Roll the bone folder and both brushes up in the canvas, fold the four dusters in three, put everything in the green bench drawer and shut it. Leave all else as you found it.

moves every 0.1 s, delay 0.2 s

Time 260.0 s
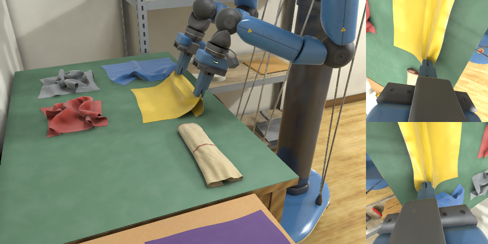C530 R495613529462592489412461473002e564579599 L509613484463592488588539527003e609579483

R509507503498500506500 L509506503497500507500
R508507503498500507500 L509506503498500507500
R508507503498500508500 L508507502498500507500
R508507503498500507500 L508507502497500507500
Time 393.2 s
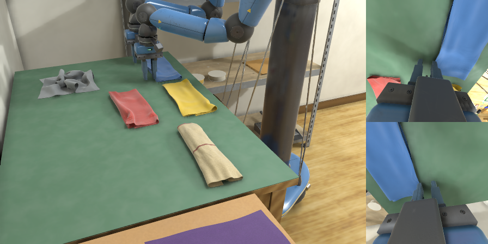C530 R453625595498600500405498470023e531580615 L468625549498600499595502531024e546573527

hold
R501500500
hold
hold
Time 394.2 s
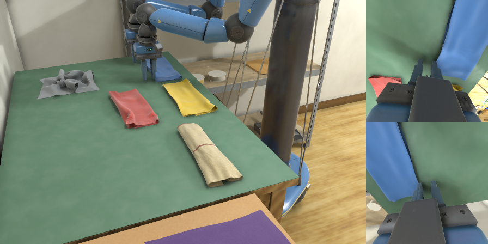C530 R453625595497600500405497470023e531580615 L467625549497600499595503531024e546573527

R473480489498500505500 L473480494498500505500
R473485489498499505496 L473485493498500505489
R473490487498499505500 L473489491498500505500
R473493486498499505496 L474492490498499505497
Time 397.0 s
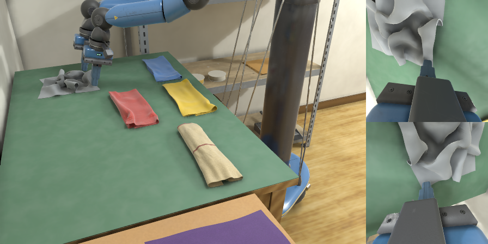C530 R401623570475596490409473467000e491562601 L419623533475597491591526533000e509546528

hold
hold
hold
hold
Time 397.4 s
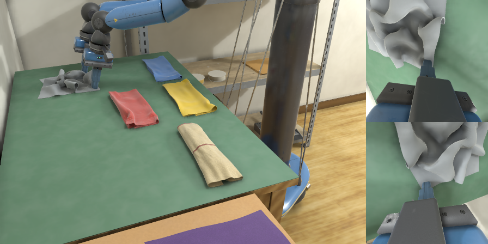C530 R401626570475596490409473467000e491562601 L419626533475596491591526533000e509545528

hold
R499499500
hold
R500499500
hold
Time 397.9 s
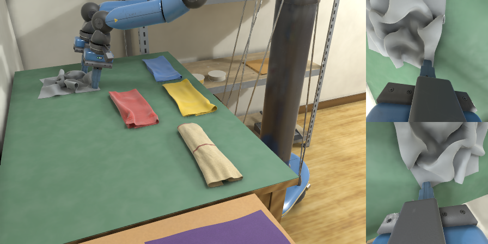C530 R401626570475596490409473467000e491562601 L419626533475596491591526533000e509545528

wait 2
R500500500 L500501500
R500501500
L500501500
R502500503 L502502500
R505500508501500499500 L506502500500500499500
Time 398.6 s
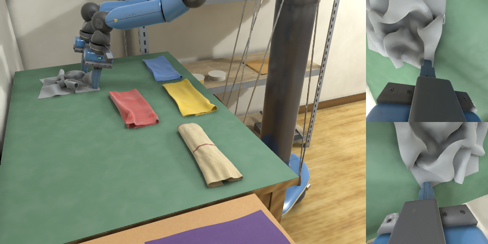C530 R401626570475596490409473467000e491562601 L419626533475596491591526533000e508545528

R508501512 L510502500
R509502513 L512503500
R509503513500500499500 L512503501501500499500
R509503513 L513504501
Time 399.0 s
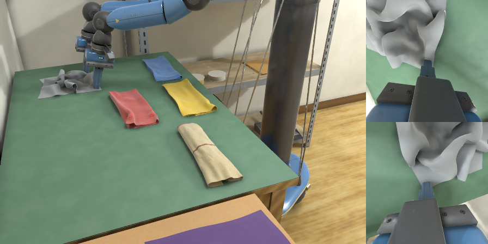C530 R403626573476597491409475467000e493564602 L420626533476597491591526533000e511548527

R509504513501500499500 L512505501
R510505512 L513505502500500498500
R512505512501501498500 L513505502
R513506512 L513506502501500498500
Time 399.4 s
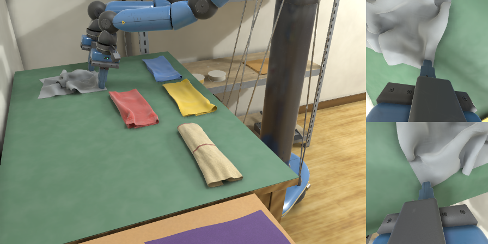C530 R406626577476597491409475467000e497567605 L425626534476597492591525533000e517554527

R513506511501500498500 L514506503
R514506509 L515506503
R514507508501500498500 L515506504500500498500
R515507507 L514507504500500497500
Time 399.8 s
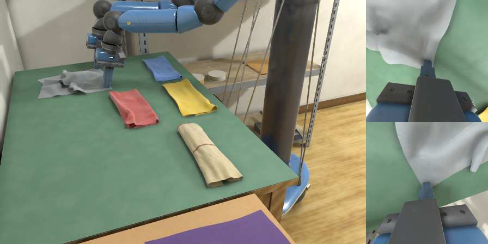C530 R411626583478597492409476467000e502570607 L430626535477597492591524533000e521558527

R516506507501500497500 L515507504501500497500
R516507507 L516507505
R516507507501500497500 L516507505501500497500
R517507507 L516507505
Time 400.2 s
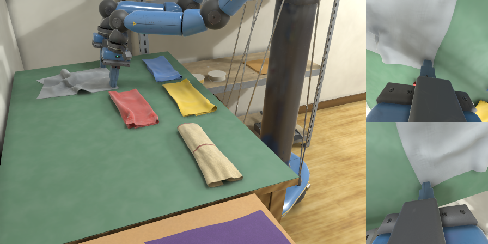C530 R417626585479597493408478467000e507573609 L436626536479597493592523533000e526562527

R517507507501500498500 L517507505
R517507507501500497500 L517507505500500497500
R517507507 L517507505
R517506507501500497500 L517507506501500497500
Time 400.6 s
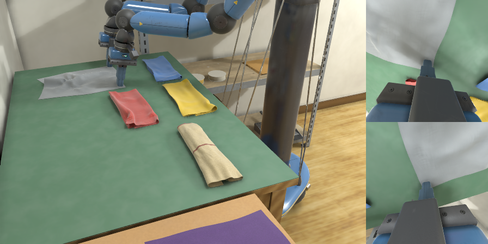C530 R424626588480598493408479467000e512575611 L442626538480598493592521533000e531566527

R518507508 L518507506
R518507508501500498500 L518507506
R518506507501500498500 L519507506501500497500
R518506507501500497500 L519507506
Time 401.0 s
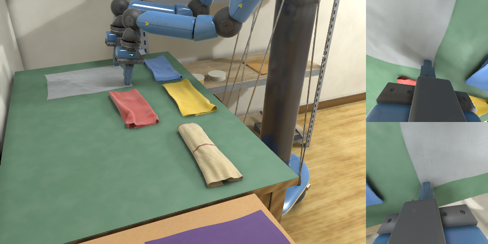C530 R430627591483598494408482467000e518577612 L448626541482598494592519533000e536569527

R518506507 L519506506
R518506507501500498500 L520506507500500497500
R519506508501500497500 L520506507
R520506508 L520506507501500498500
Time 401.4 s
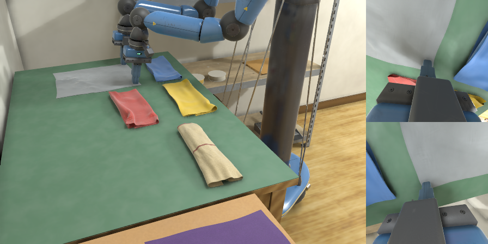C530 R438627593484599494407483467000e524579614 L455627543484599495593517534000e542572527

R515506506501500498500 L516506505501500498500
R508506503 L509506503
hold
hold
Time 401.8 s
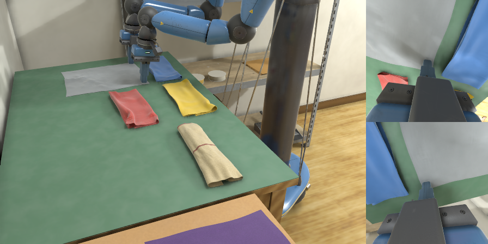C530 R445627596486599495407485467000e530580616 L463627546486599495593515534000e547574526

R498498499501499498500 L498498499501499497500
R495490498501499496510 L495491498501499496510
R490489495501500497509 L490489497501500497509
R488494492501500497516 L487493496501500497516
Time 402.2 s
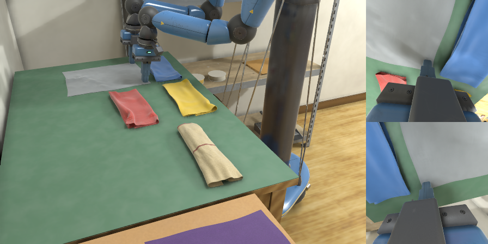C530 R445626596488599496407487466000e530580615 L463626546488599496593513534000e547574527

R487497488501500497500 L484496495501500497500
R485497486501500497515 L482497495501500497515
R484498485501500498500 L481498495501500498500
R483499486501500498514 L481499495501500498509
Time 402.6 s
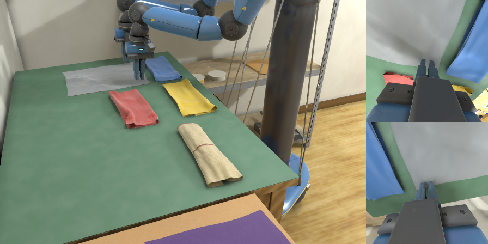C530 R440623593492600497406492466010e521578613 L457623544493600497594508534011e539570527

R485500488501500497500 L483499496501500497500
R488500491501500497500 L486500497501500497500
R491503494 L489503497
R492507496 L492507497
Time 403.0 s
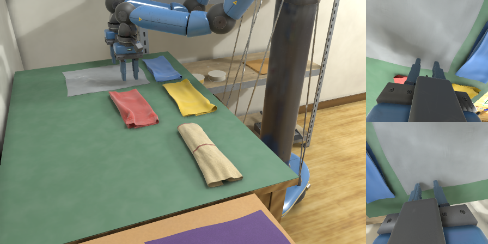C530 R433623587497600499406497466033e511575609 L449623542497600498594503535034e530565527

R494511497500500499500 L495511497500500499500
R496513498 L495513498
R497509499 L497509499
R499504500500500500497
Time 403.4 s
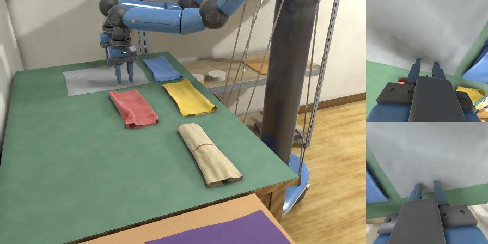C530 R429626585499600500406499466033e507572608 L445626541499600499594501535034e524561527

R500504500500500500496 L500504500500500500497
R500504500500500500509 L500504500500500500490
L500504500500500500490
L500504500500500500497
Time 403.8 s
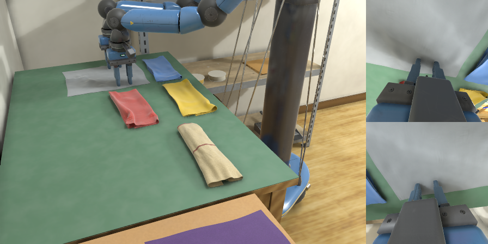C530 R429627585499600500406499466034e505572607 L445627541499600499594501535034e523560527

L500504499500500500507
hold
hold
hold
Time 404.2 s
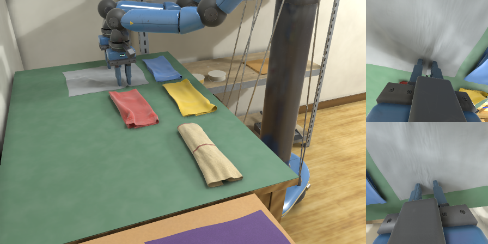C530 R429627585499600500406499466032e505572607 L445627541500600499594501534025e523560527

hold
hold
hold
R500503500
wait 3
R500503500499500500496 L501505500500500500496
R500503500499500501500 L501504500500500501500
R500504500499500501490 L501504500500500501490
R500504500500500500490 L501505500500500500490
R500503501500500499500
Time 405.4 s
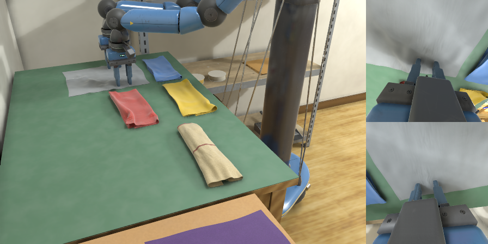C530 R429627585499600499406499466033e506572607 L445627541499600500594501535033e523560527

L499504500500500499500
R500504500500500499495 L500504500500500499495
hold
R500504500500500499500 L501504500501500499497
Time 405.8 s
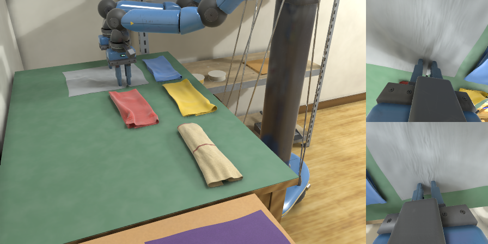C530 R429627585499600499406499466023e505572607 L445627541499600500594501535023e523560527

R500503500500500499490
L500503500500500499495
R500504500500500499500 L500504500500500499500
R500504501500500499492 L501504500500500499494
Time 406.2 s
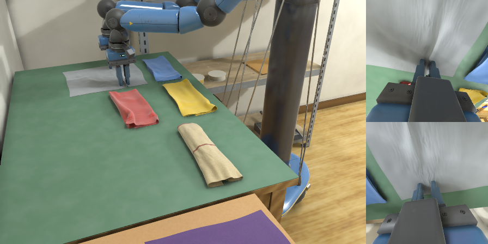C530 R429627585500600500406500466023e505572607 L445627541501600501594499534016e522559527

R501503501500500499493 L501504500500500500494
hold
R500504500500500500500
hold
